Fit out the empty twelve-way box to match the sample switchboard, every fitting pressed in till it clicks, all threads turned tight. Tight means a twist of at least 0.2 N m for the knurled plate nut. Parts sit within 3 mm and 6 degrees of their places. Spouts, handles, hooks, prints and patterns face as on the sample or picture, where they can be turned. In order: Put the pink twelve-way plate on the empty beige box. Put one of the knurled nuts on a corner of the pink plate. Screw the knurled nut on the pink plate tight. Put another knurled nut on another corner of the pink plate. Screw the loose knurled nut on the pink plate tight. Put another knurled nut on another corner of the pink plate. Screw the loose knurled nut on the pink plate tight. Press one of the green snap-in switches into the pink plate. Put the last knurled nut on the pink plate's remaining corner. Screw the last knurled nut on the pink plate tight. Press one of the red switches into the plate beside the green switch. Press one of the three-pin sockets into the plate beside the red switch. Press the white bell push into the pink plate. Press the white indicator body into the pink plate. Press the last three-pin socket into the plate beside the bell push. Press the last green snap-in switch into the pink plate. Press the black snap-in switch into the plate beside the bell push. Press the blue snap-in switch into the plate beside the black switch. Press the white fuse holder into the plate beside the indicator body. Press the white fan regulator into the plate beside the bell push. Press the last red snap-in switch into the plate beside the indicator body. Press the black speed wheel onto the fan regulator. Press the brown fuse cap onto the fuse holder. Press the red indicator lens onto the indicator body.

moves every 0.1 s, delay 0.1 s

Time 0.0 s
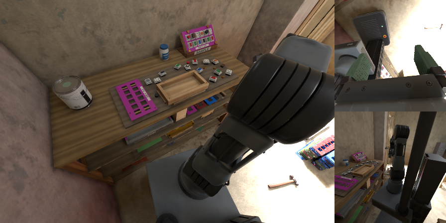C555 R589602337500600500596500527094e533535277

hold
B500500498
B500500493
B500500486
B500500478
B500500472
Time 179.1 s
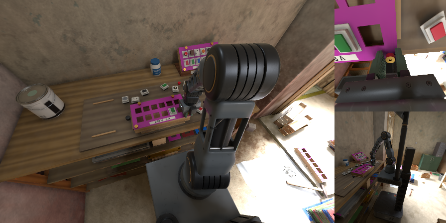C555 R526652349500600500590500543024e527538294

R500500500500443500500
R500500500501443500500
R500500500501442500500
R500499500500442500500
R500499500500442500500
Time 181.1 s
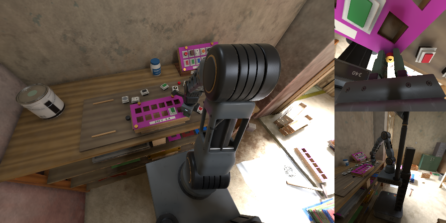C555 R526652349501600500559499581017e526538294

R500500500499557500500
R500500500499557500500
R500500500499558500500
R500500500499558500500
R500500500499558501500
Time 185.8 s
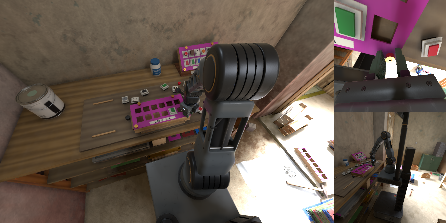C555 R526652349501600500563500578024e526538294

R500500500500442500500
R500500500500443500500
R500500500500442500500
R500500500500446500476
R500500500500467500500
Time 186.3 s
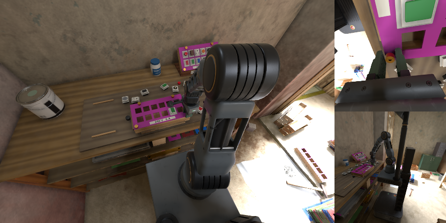C555 R526652349500600500460500591024e527538294

R501500500500488500500
hold
R500500500
hold
R500500500500504500500
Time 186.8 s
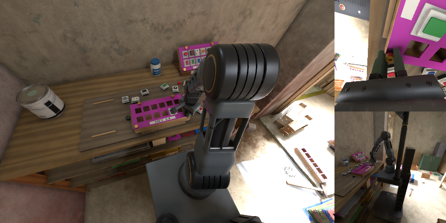C555 R526652349500600500434500575017e527538294

R500500500500525500500
R500500500500546500500
R500500500500556500500
R500500500500558500500
R500500500500557500500
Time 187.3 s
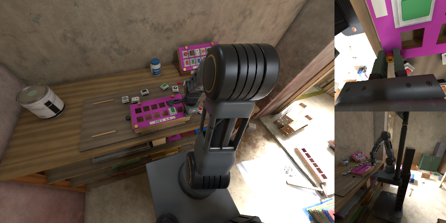C555 R526652349500600500486500599017e527538294

R500500500500557500500
R500500500500558500500
R500500500500558500500
R500500500499558500500
R500500500499557500500
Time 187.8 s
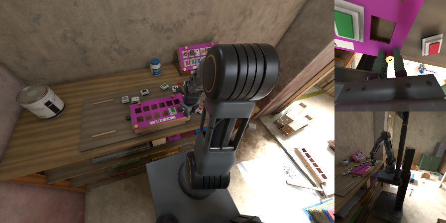C555 R526652349501600500582499558017e526538294

R500500500499558500500
R500500500499558500500
R500500500499558500500
R500500500499558501500
R500500500499558501500
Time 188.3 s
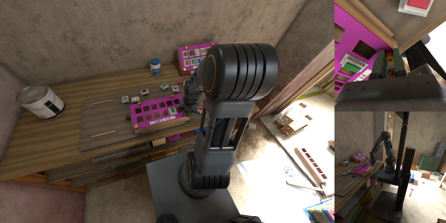C555 R526652349501600500589499454017e527538295

R500500500499557501500
R500500500500557501500
R500500500500558501500
R500500500500558501500
R500500500500558501500
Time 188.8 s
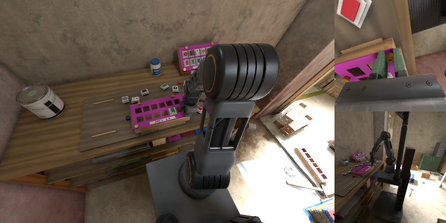C555 R526652349500600500501500400017e527538295

R500500500500558501500
R500500500500558501500
R500500500500558501500
R500500500500554501500
R500500500500533501500
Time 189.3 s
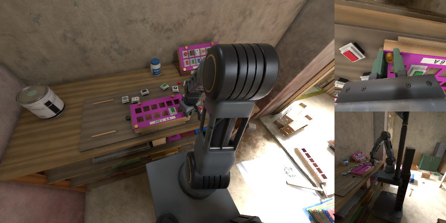C555 R526652349500600500412500453017e527538295

R500500500500511501500
hold
hold
R500500500501500501510
R500500500501500501507
hold
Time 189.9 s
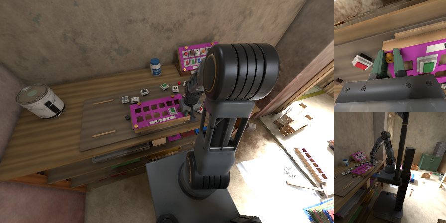C555 R526652349500600500402500481017e527538294

hold
hold
R500499500500500500500
R500500500500496500500
R500500500500476500500
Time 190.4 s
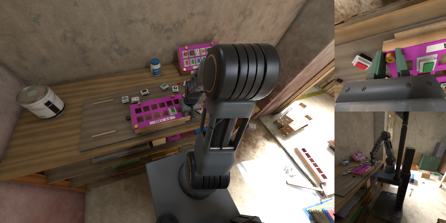C555 R526652349500600500402500481024e527538294

R500500500500454500500
R500500501500444500500
R500500500500443500500
R500500500500442500500
R500500500500442500500
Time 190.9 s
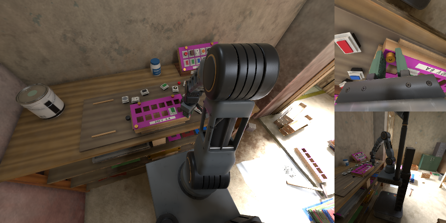C555 R526652349499600500444500417024e527538295

R500500500500442500500
R500500500501442500500
R500500500501443500500
R500500500500442500500
R500500500499442500500
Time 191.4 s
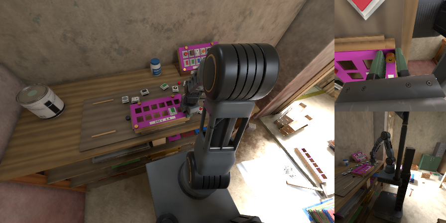C555 R526652349500600500548500412024e527538295

R500500500500442500500
R500500500500443500500
R500500500500443500500
R500500500500442500500
R500500500500442500500
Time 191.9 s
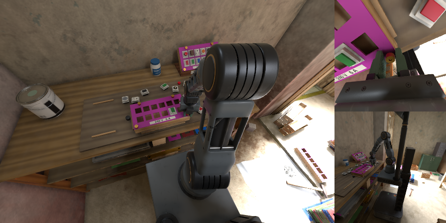C555 R526652349500600499600500502024e527538295

R500499500500443500500
R500500500500443500500
R500500500500443500500
R500500500500442500500
R500500500500442500500
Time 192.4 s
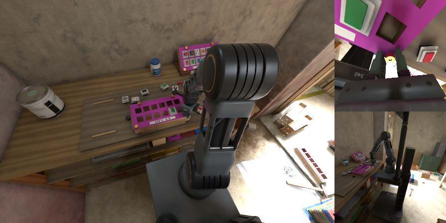C555 R526652349501600500545500589024e526538295

R500500500500442500500
R500500500500442500500
R500500500500446500476
R500500500500467501500
R500500500500489501500
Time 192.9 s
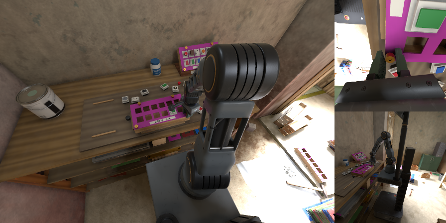C555 R526652349501600500443500582024e526538294

hold
hold
hold
R500500500500504500500
R500500500500524500500
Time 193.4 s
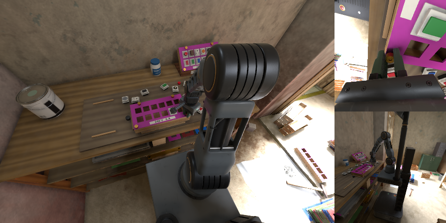C555 R526652349500600500435500576017e527538294

R500500500500546499500
R500500500500556499500
R500500500500557500500
R500500500500557500500
R500500500499557500500
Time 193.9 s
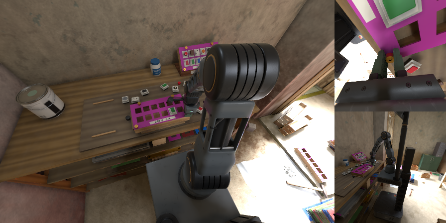C555 R526652349500600501508499600017e527538294

R500500500499558500500
R500500500499558500500
R500500500499558500500
R500500500499558500500
R500500500499557500500
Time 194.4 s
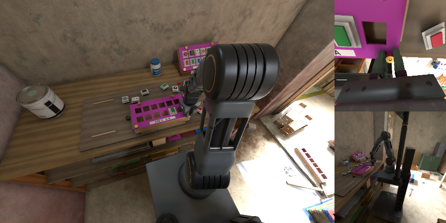C555 R526652349501600500592499539017e526538295

R500500500499557501500
R500500500499558501500
R500500500499558501500
R500500500499558501500
R500500500500558501500
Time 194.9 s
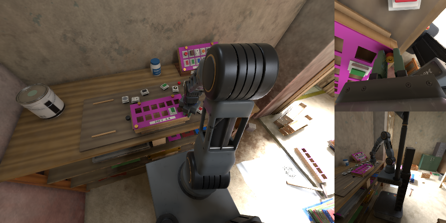C555 R526652349501600500577499437017e527538295

R500500500500558501500
R500500500500558501500
R500500500500558501500
R500500500500558501500
R500500500500557501500
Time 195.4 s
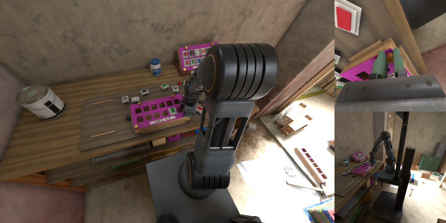C555 R526653349500600499479500402017e527538295

R500500500501557501500
R500500500501558501500
R500500500501554501500
R500500500501533501500
R500500500501512500500
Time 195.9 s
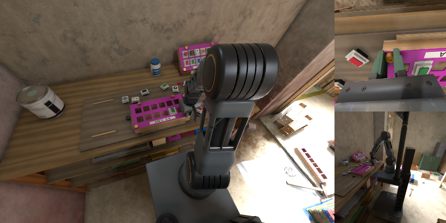C555 R526653349500600500404500471017e527538295

hold
hold
R500500500501500500510
R500500500501500500507
hold
hold
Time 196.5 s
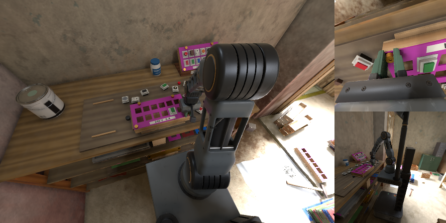C555 R526653349500600500402500482017e527538295

hold
hold
R500500501500496500500
R500500501500476500500
R500500500500455500500
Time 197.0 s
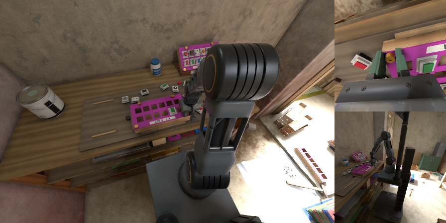C555 R526653349500600500403500475024e527538295

R500500499500445500500
R500500500500443500500
R500500500500444500500
R500500500500444500500
R500500500500443500500
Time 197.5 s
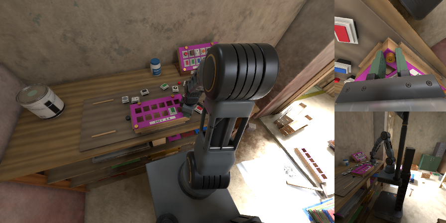C555 R526653349500600500472500404024e527538295

R500500500500443500500
R500500500500443500500
R500500500500443500500
R500500500500443500500
R500500500500444500500
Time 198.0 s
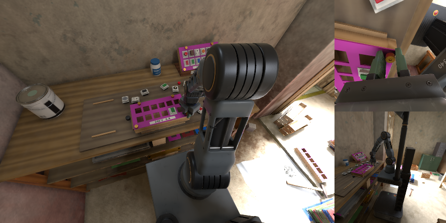C555 R526653349500600500571500430024e527538295

R500499500500444500500
R500499500500443500500
R500500500500444500500
R500500500500444500500
R500500500500443500500
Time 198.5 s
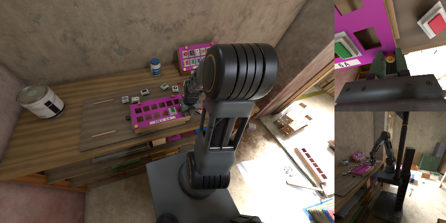C555 R526652349501600500596500528024e526538295

R500500500500443500500
R500500500500444500500
R500500500500444500500
R500500500500443500500
R500500500500447500476
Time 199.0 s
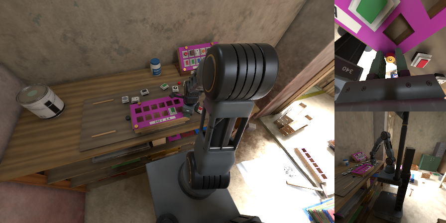C555 R526652349501600500522500598024e526538295

R500500501500467500500
R501500500500488500500
hold
R500500500
hold
